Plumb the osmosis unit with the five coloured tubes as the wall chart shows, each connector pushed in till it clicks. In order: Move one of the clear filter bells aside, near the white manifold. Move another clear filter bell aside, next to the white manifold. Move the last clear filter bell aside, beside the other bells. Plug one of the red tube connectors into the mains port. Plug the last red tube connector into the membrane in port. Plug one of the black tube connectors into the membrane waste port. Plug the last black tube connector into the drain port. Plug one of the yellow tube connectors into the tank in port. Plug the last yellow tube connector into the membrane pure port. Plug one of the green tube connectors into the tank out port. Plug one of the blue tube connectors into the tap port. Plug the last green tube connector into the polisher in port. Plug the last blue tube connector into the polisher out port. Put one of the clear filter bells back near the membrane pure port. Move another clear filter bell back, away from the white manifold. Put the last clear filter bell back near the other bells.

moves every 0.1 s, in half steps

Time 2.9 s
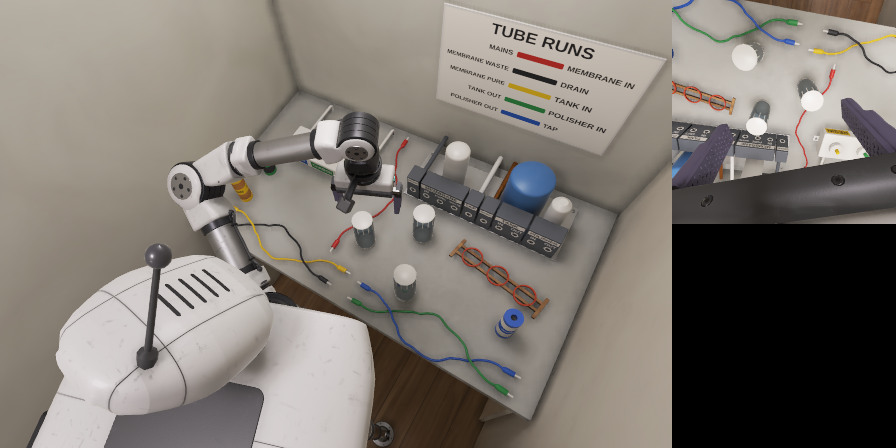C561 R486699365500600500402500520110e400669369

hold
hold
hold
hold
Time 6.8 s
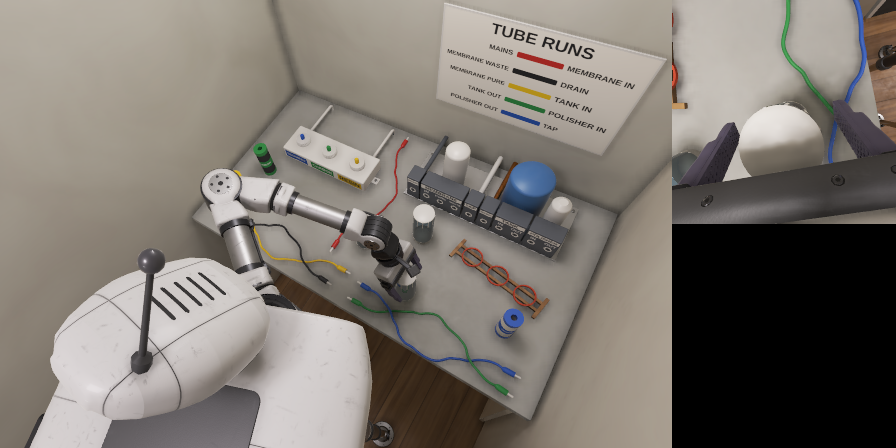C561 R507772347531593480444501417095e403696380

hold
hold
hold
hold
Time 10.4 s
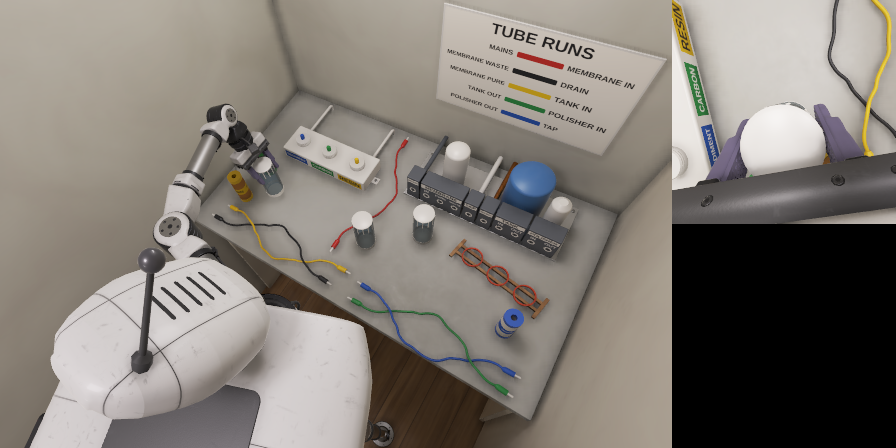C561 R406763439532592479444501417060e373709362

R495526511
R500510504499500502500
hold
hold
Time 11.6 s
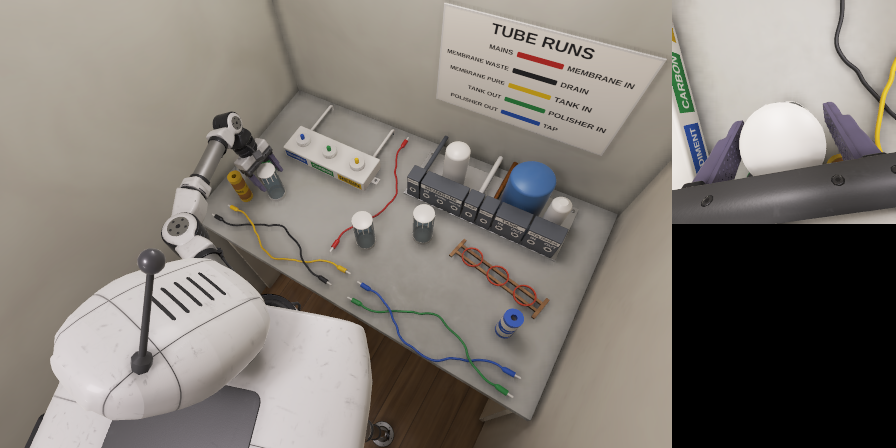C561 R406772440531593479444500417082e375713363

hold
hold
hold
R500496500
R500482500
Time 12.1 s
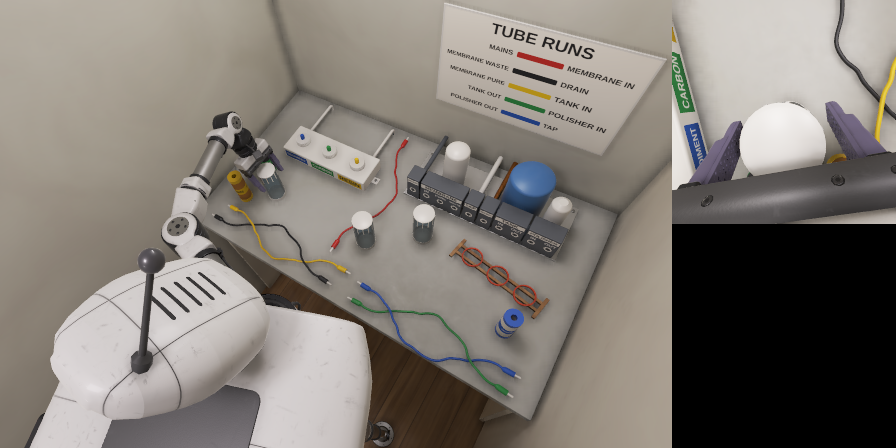C561 R406772440531593479444500417082e374713363

R500466500
R500444500
R500430500
R500436500
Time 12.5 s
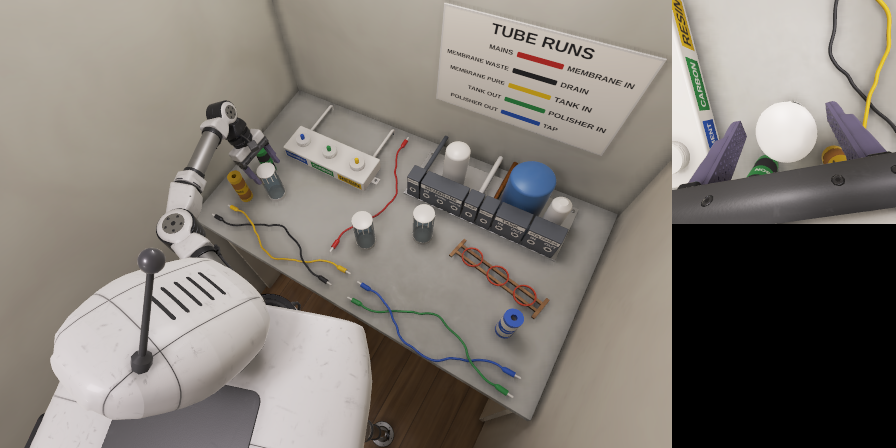C561 R406759440531593479444500417082e374708363

R500456500
R500478500
R500492500e501488498
hold
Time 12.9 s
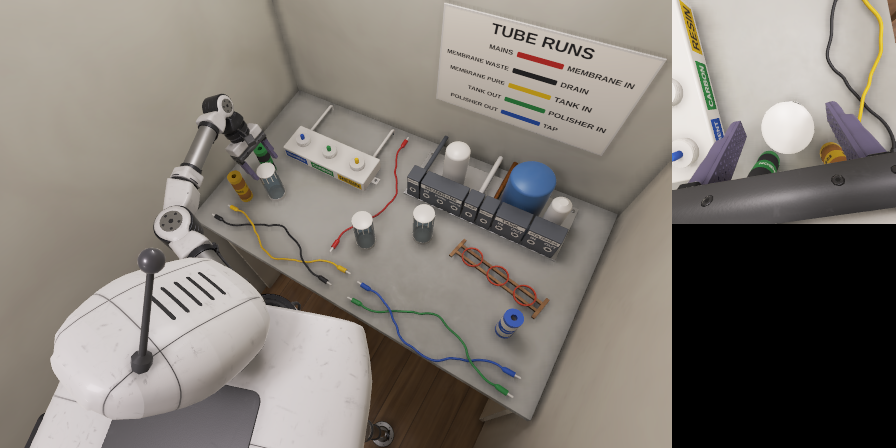C561 R406755440531593479444500417082e375704363

hold
R513502491
R531502481
R553502468
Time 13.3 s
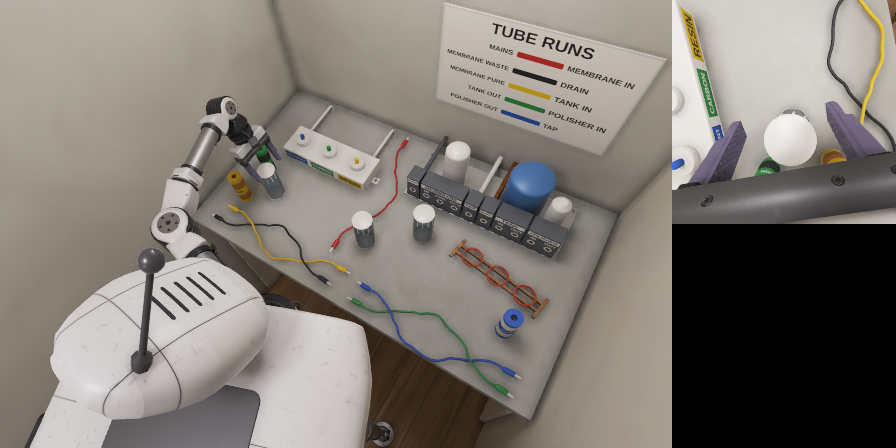C561 R410755437531593479444500417082e373704362

R570500456
R584500444
R594502441
R598502438
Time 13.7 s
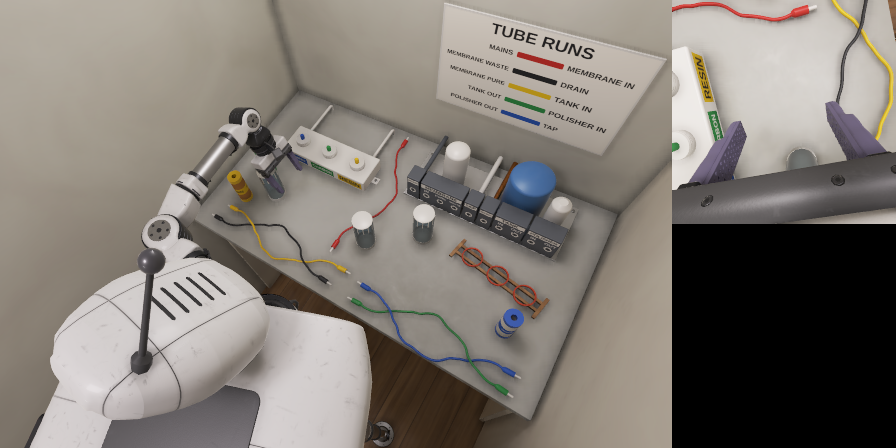C561 R428756425531593479444500417082e369703357

R598502438
R596502437
R598502438e505492504
R598502438e512488512
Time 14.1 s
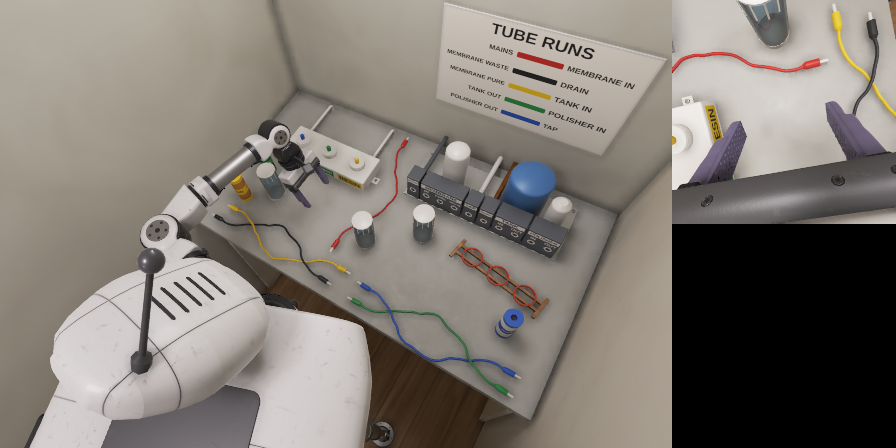C561 R449756411531593479444500417082e369702357

R598502438
R598500438
R595500439
R589502443
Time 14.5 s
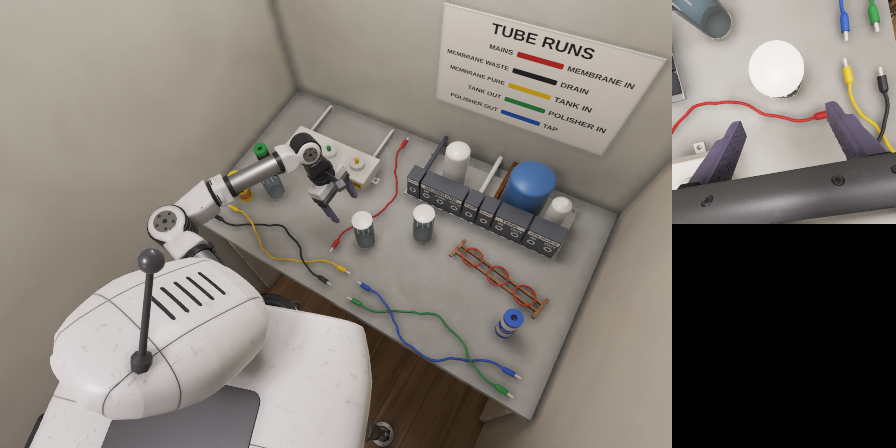C561 R469757398531593479444500417082e374700361

R579502449
R560502462
R539500474
R519500489
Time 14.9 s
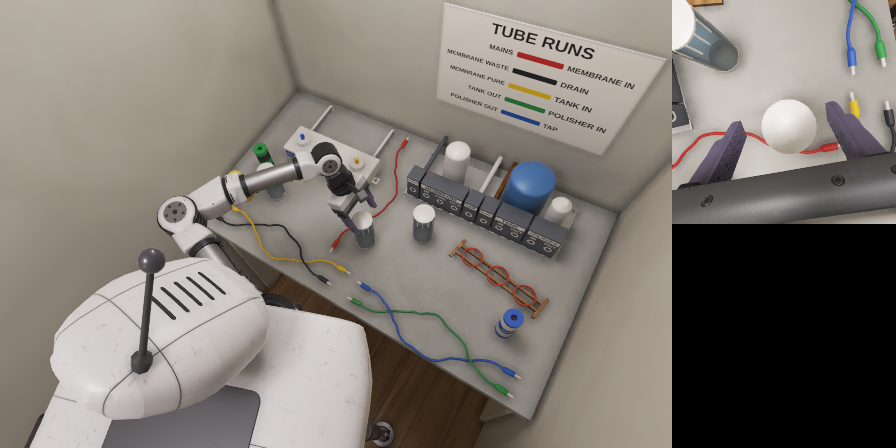C561 R480757390531593478444500417082e379699366

hold
R500500500
hold
R500502500
R498518499502500501500
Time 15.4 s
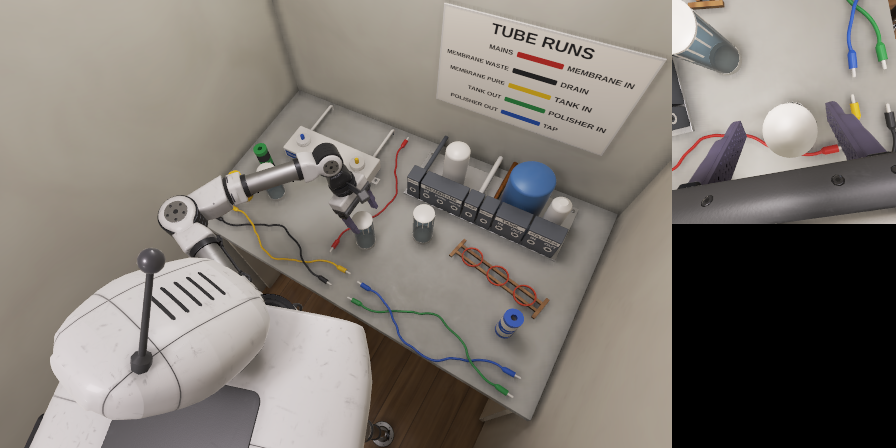C561 R481757390531593479444500417082e379699367

R496536498
R495548497
R496554498
R498552499
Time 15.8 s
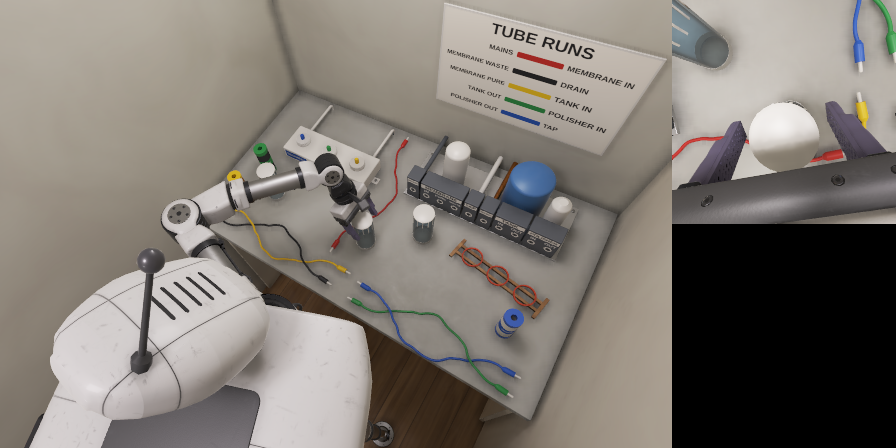C561 R480768390531593479444500417082e379703367

R500542500
R500524500
hold
hold
R500498500500500500473
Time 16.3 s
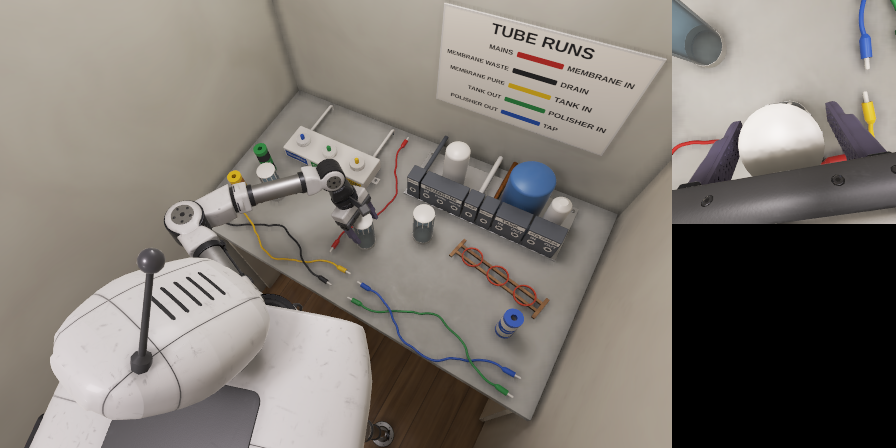C561 R480772390531593479444500417082e379706367

hold
R500500500
hold
hold
hold
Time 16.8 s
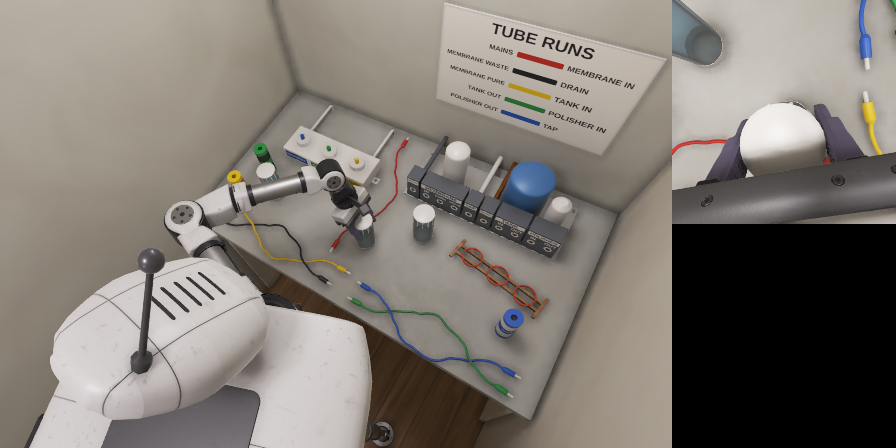C561 R480772390531593479444500417060e379706367

hold
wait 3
R496484505
R488470512
R467464533
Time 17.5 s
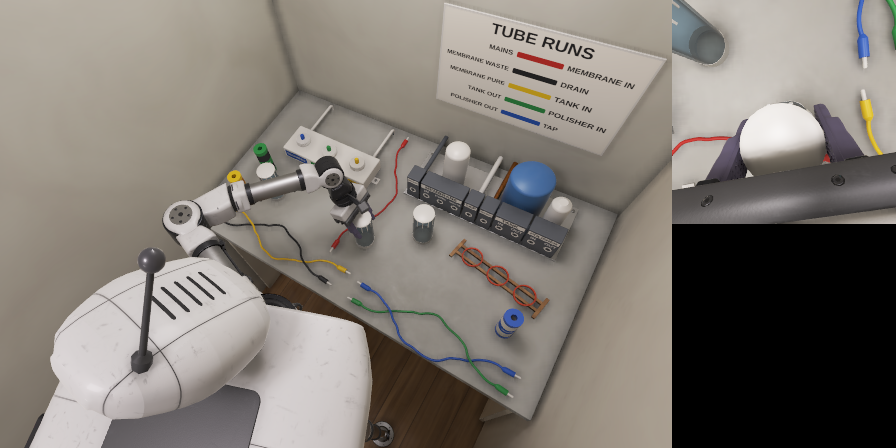C561 R479769391531593479444500417060e378704366

R445466556
R430478573
R422492580
R419500583
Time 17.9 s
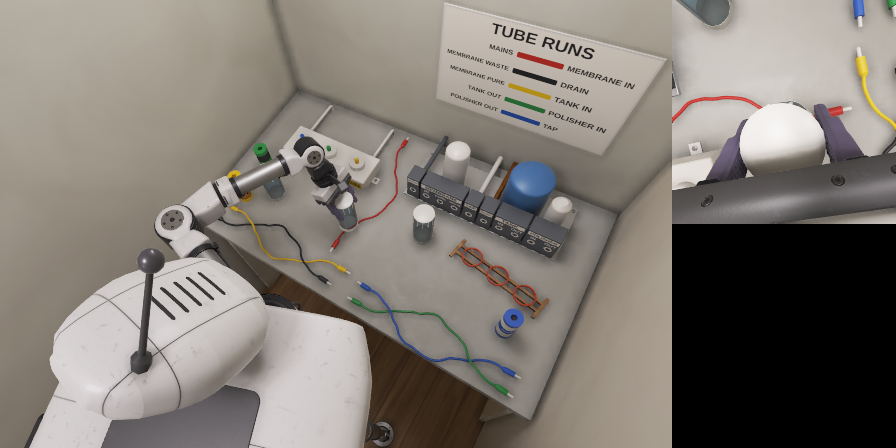C561 R465764405531593479444500417060e375704363

R419502583
R419504583
R419506583
R419506583
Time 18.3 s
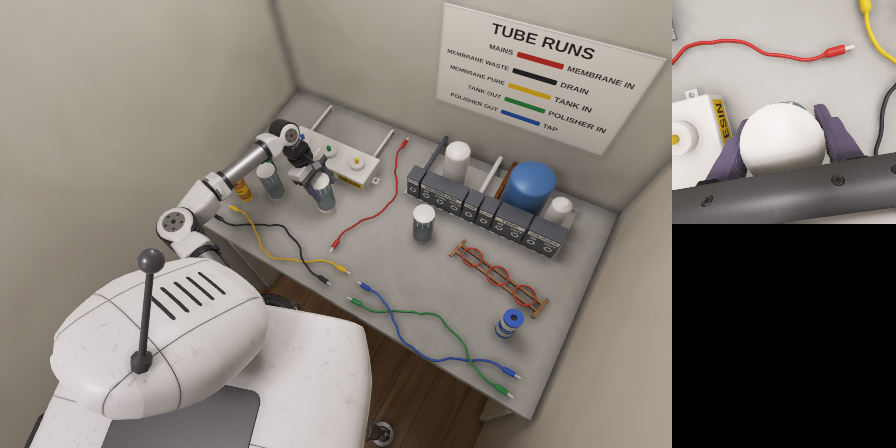C561 R448765423531593479444500417060e375707364

R419506583
R425504579
R431504571
R448504555
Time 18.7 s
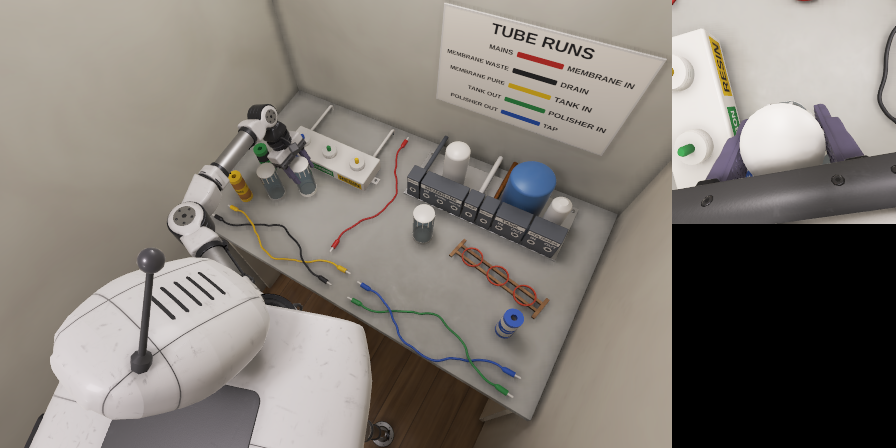C561 R432766440531593479444500417060e380709368

R465502537
R484500519500500500500
R497500507
hold
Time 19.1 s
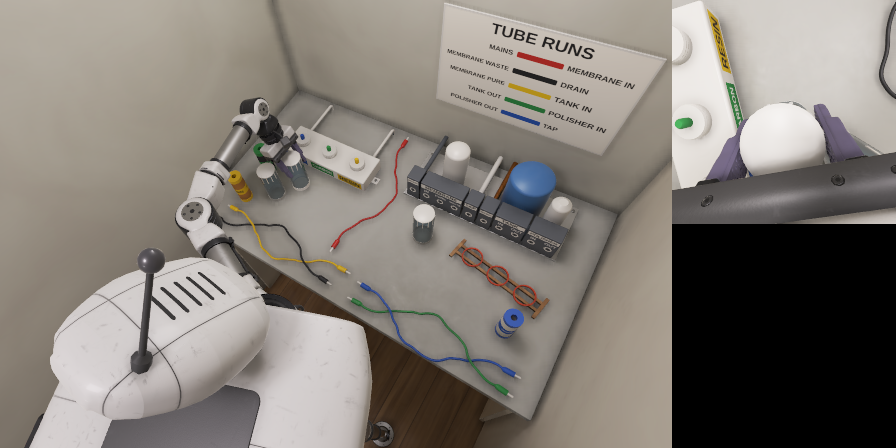C561 R428766445532592479444500417060e384709371

hold
R500510500
R500522500
R500528500
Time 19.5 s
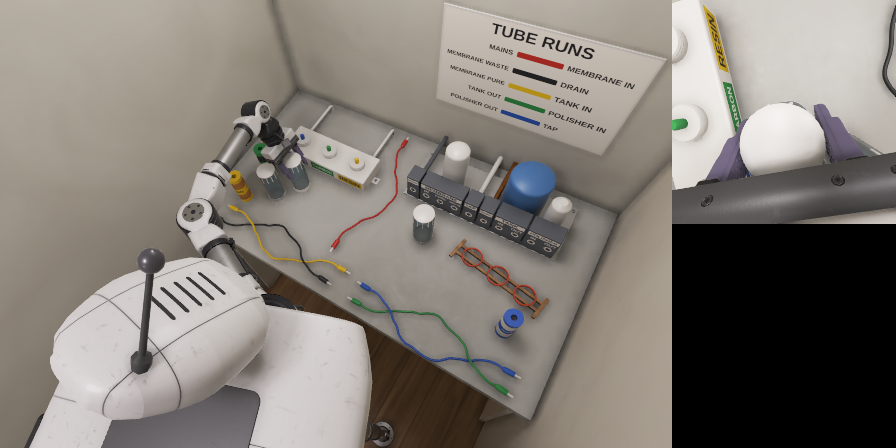C561 R428769445531593479444500417060e383711371

R500526500500500500521
R500516500
hold
hold
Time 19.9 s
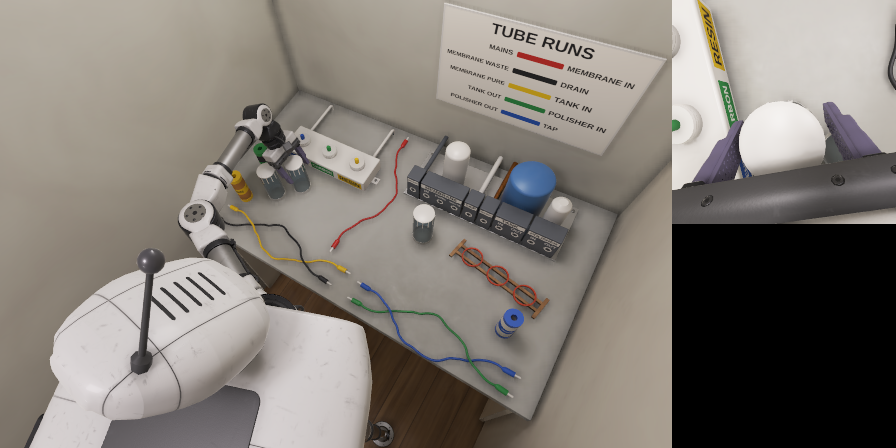C561 R428772445531593479444500417081e384712371

hold
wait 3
R500498500
R500484500
R500466500
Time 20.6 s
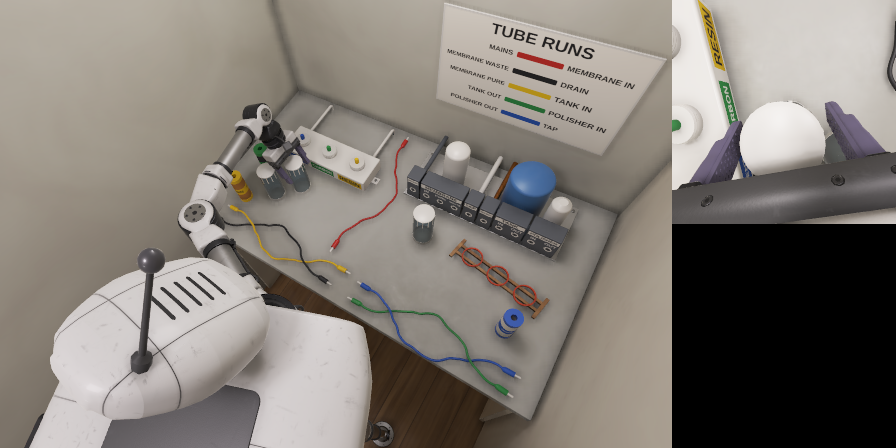C561 R428771445531593479444500417081e384712371

R498444499
R500430500
R500436500
R500454500
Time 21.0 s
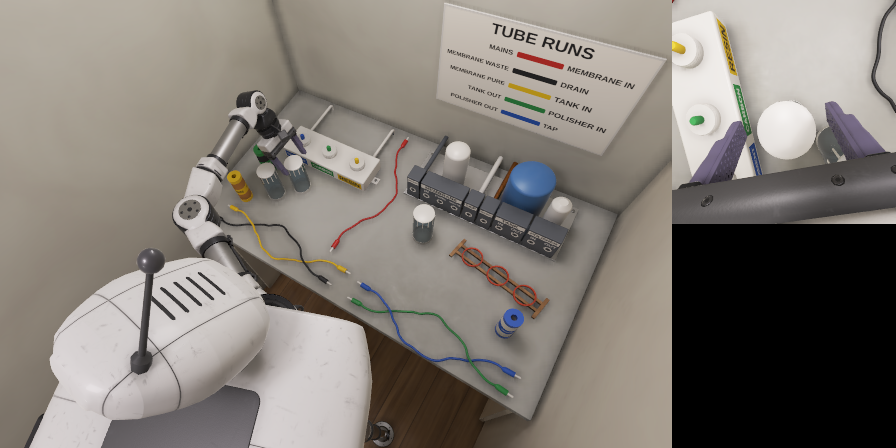C561 R428758445531593479444500417081e384705371

R500476500
hold
hold
hold
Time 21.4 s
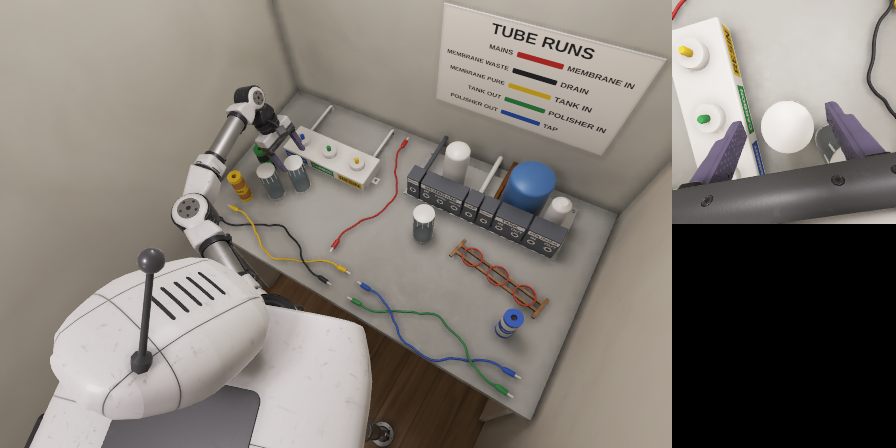C561 R428755445531593479444500417081e384704371

R515500492e497490496
R535500481
R560500466
R582502457
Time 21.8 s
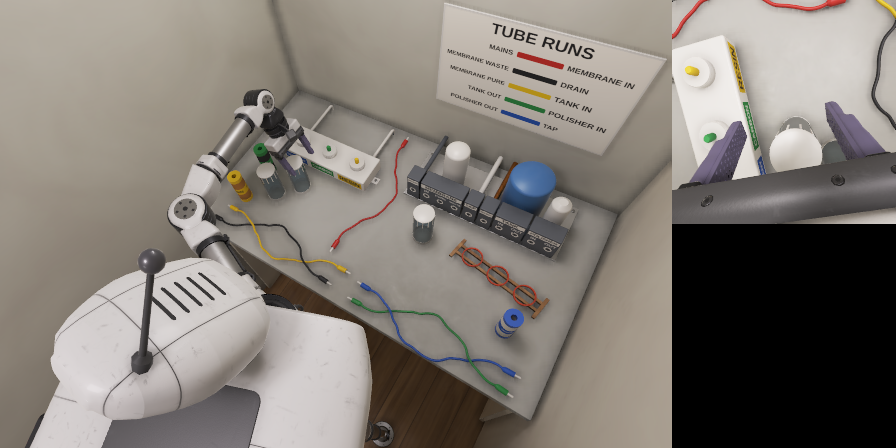C561 R437755440531593479444500417081e382703370

R597502449
R606502444
R610500441500500500500
R610500441
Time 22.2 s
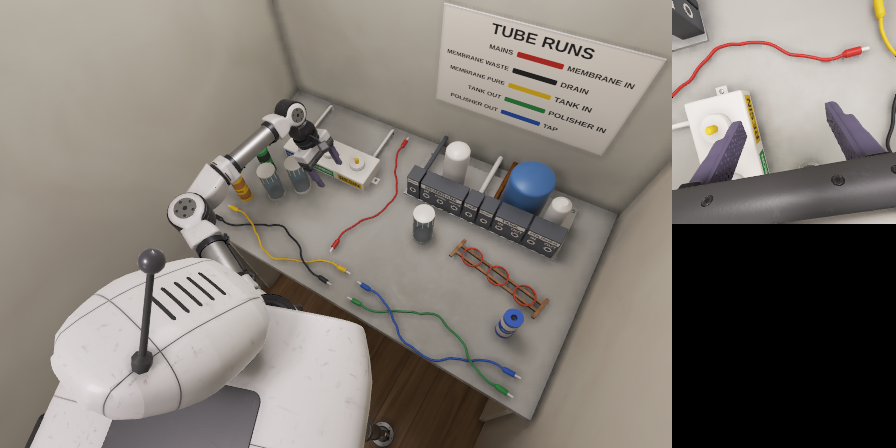C561 R459756428531593479444500417081e383702370

R609500443500500500500
R609502443
R610502441
R610502441e544488528
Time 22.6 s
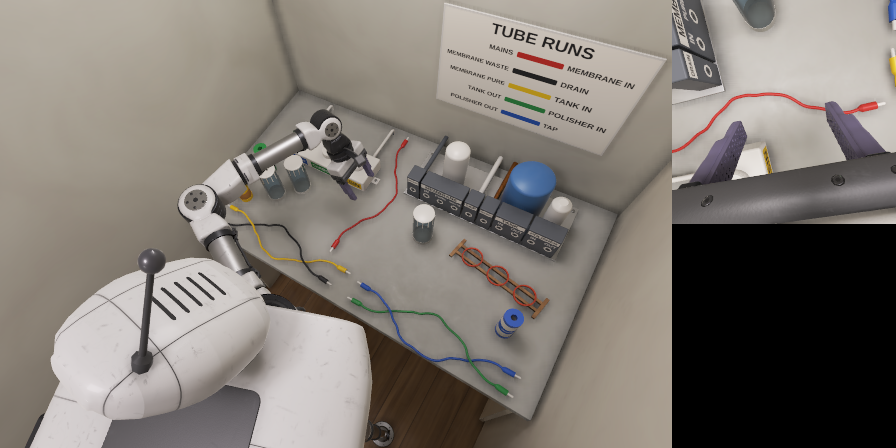C561 R482756415531593479444500417081e389700374

R609502443e551486528
R609502443
R607502442
R607500442
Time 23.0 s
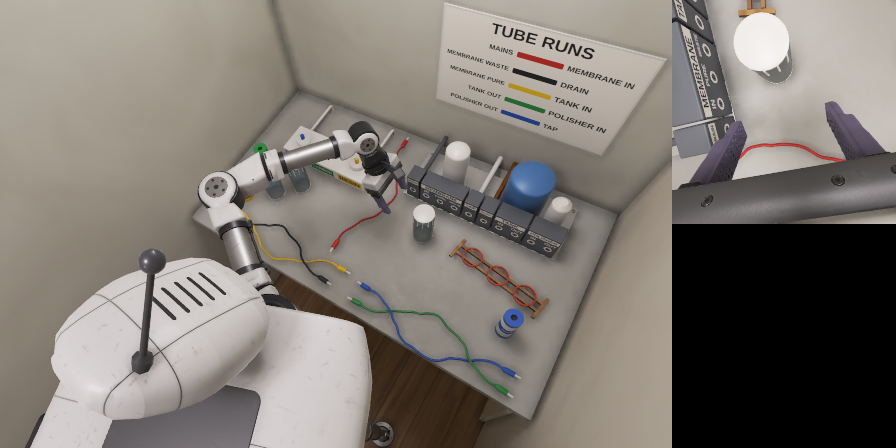C561 R505756402531593479444500417081e401698380

R601502446
R591502452
R568502464
R547500476
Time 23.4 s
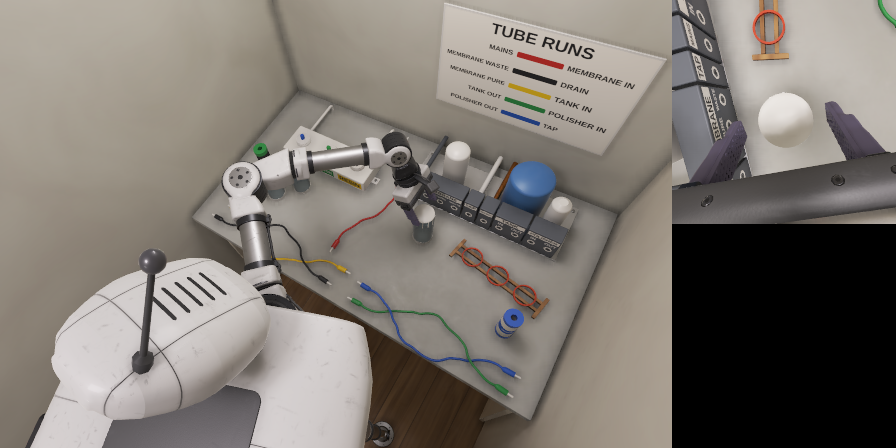C561 R522757392531593479444500417081e415697385

R523500489
hold
hold
R500498500500500500500
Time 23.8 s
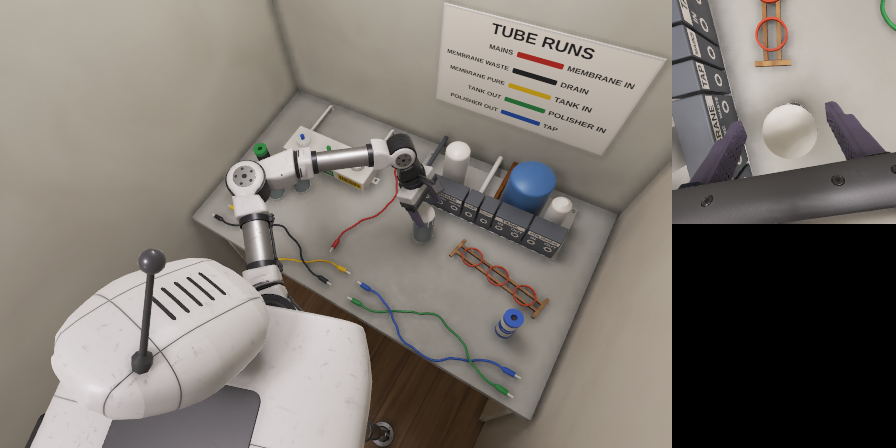C561 R524757391531593479444500417081e417697385

R500502500
R496518498
R494536499
R494548499
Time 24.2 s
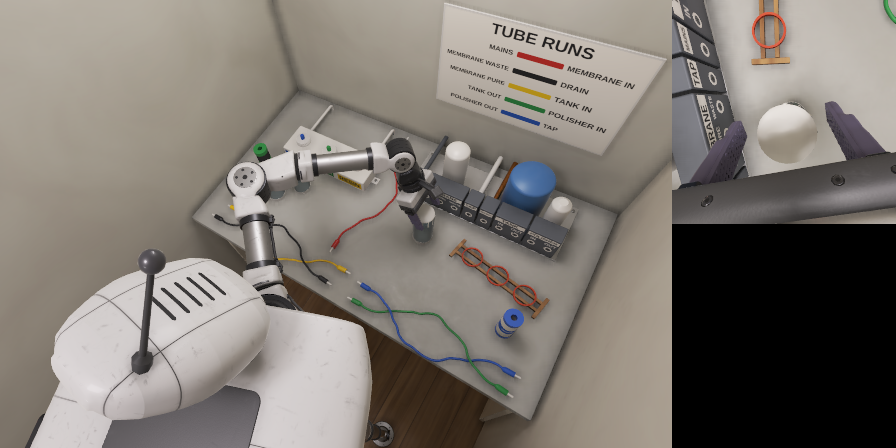C561 R523762391531593479444500417081e417698385

R496554500
R498552499
R497544501
R500524500
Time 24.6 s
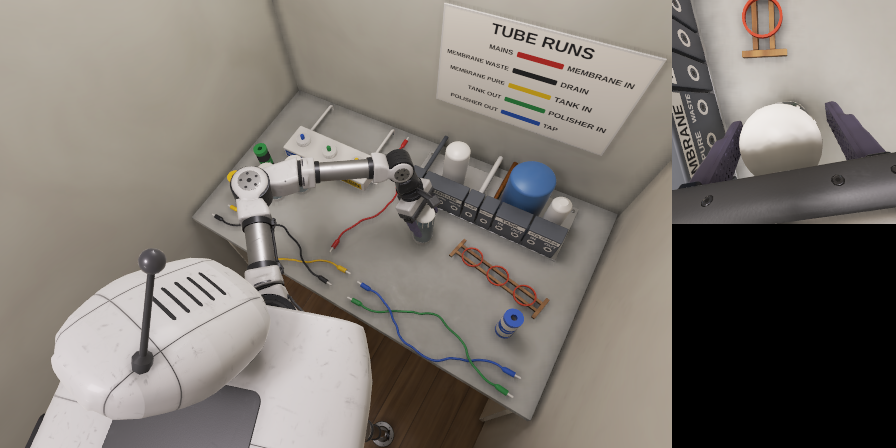C561 R523772391531593479444500417081e417703386

R500508500
hold
R500500500500500500474
hold
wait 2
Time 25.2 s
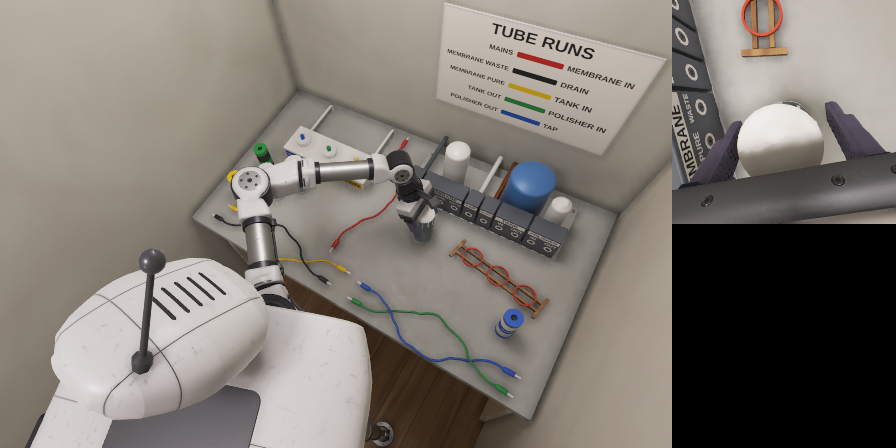C561 R523772391531593479444500417075e417704386

hold
hold
hold
hold
R494484504
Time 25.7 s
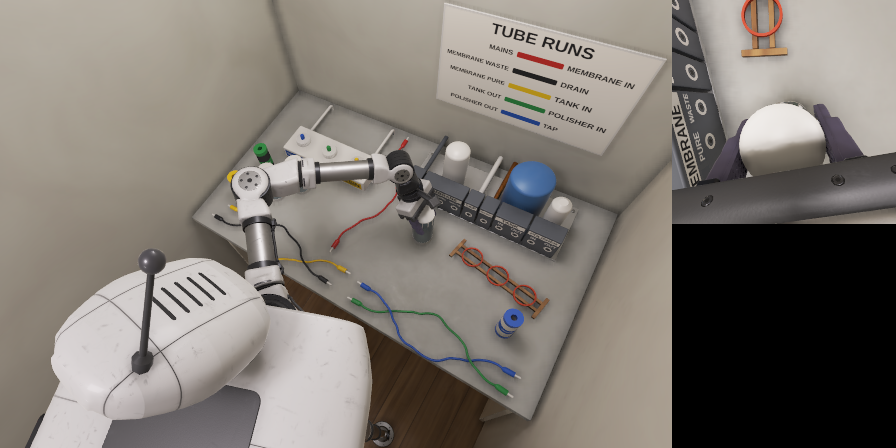C561 R523772391531593479444500417059e417704386

R485470508
R459462521
R435466534
R414476546
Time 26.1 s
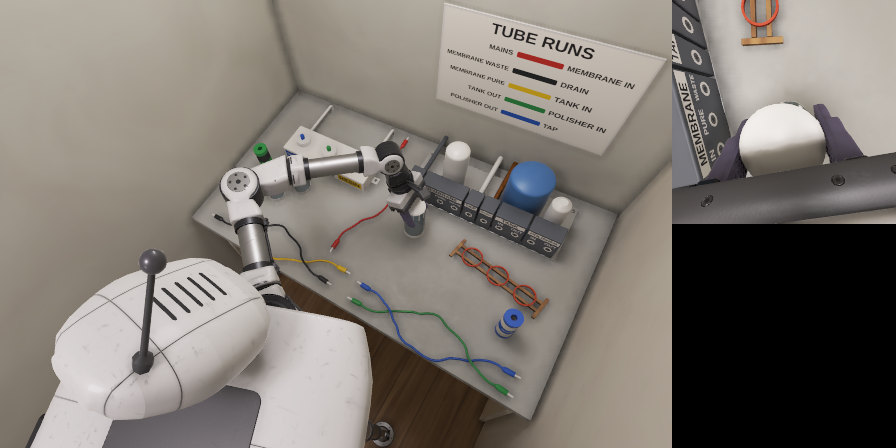C561 R515765396531593479444500417059e410701384

R403490551
R398498551
R398502551e438500468
R398504551
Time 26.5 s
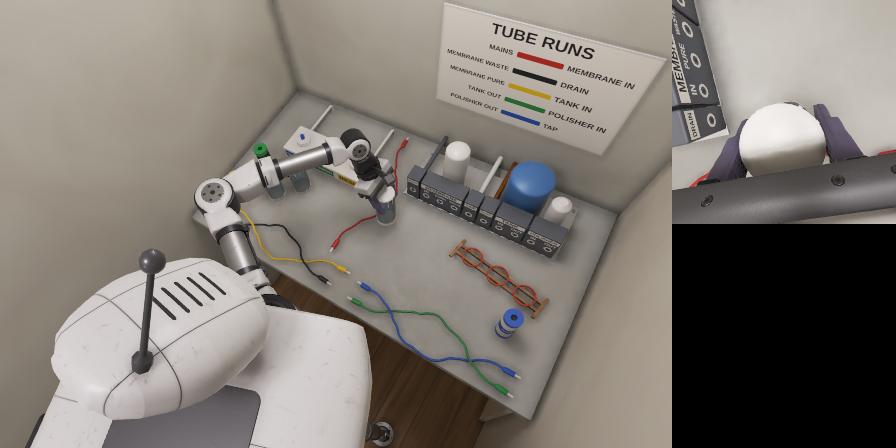C561 R494764407531593479444500417059e396702378

R399504554
R400504552
R400504552
R398502551
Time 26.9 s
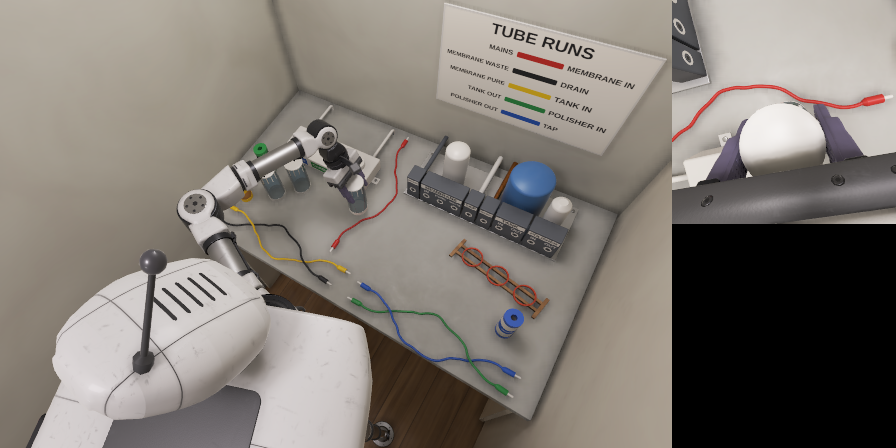C561 R473765419531593479444500417059e386704372

R400502552
R405504550
R414504546
R435502534
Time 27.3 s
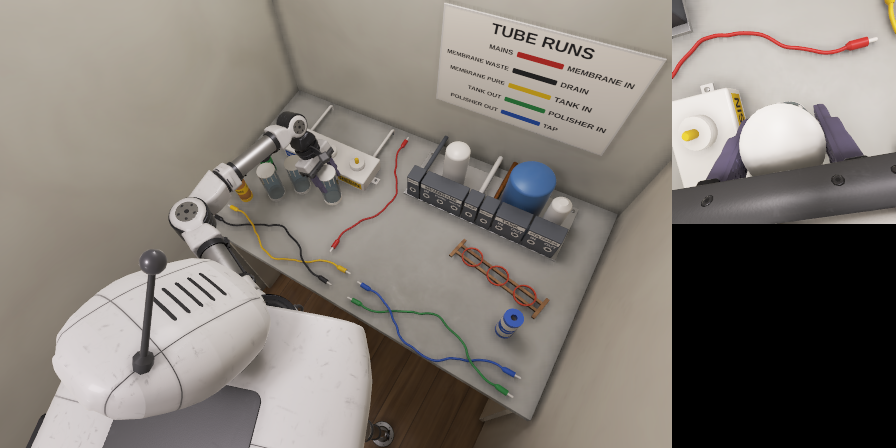C561 R453766430531593479444500417059e381706369

R457500522
R478500509
hold
hold
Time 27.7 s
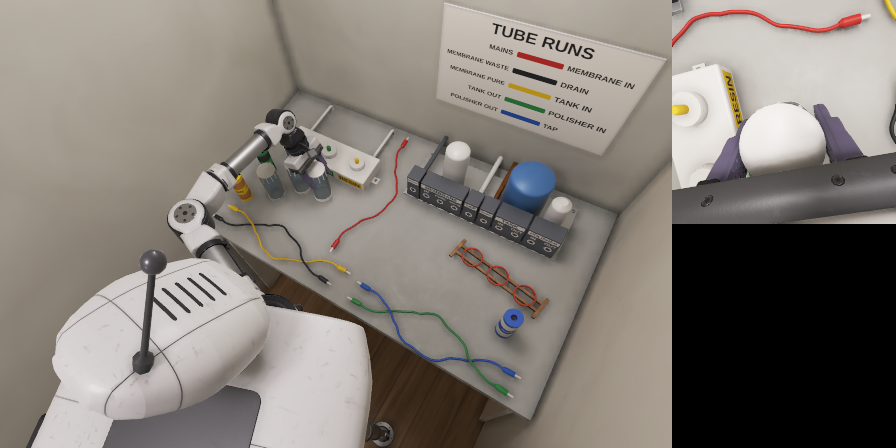C561 R447766433531593479444500417059e380706368

R502500501
R502502501
R502510501
R502520501
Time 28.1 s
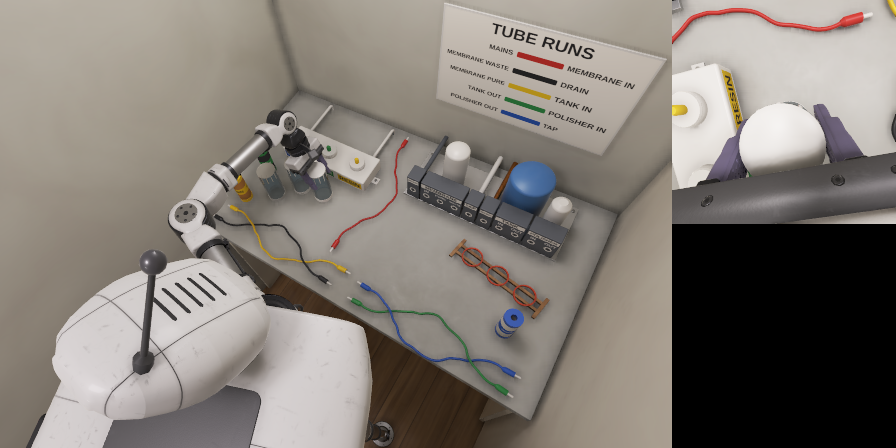C561 R447768433531593479444500417059e381707369

R502526501
R502526501500500500522
R500518500
hold
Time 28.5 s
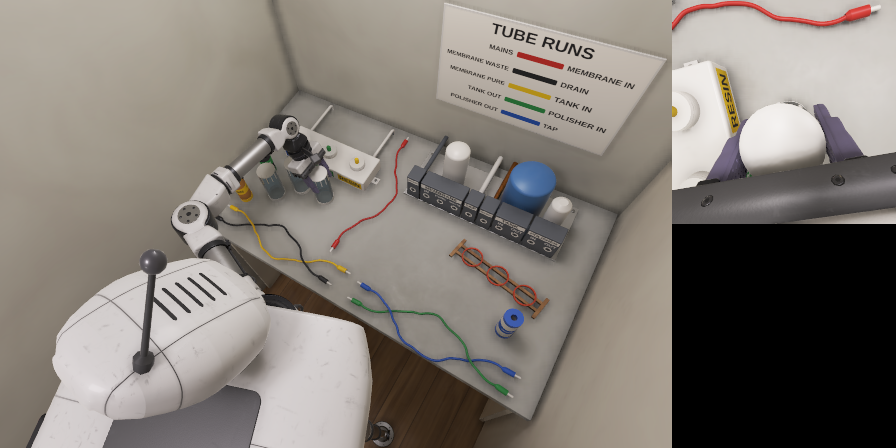C561 R447772433531593479444500417063e381709369

hold
hold
hold
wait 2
R500496500
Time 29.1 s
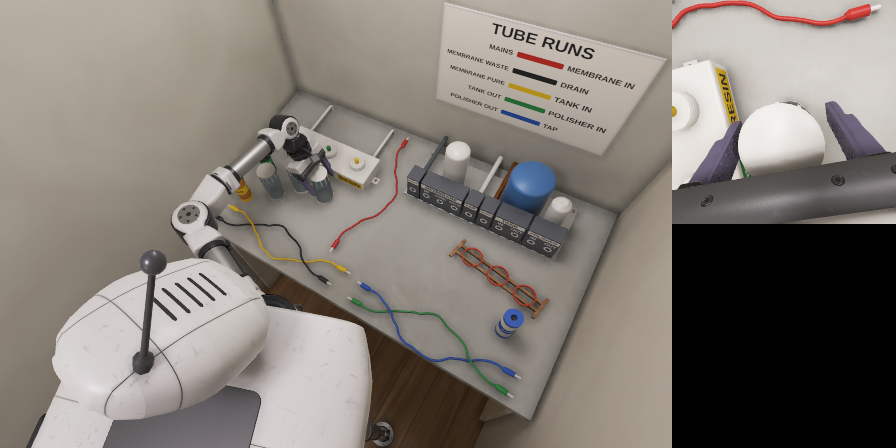C561 R447772433531593479444500417081e381709369

R500484500
R499466502
R499444502
R500430500
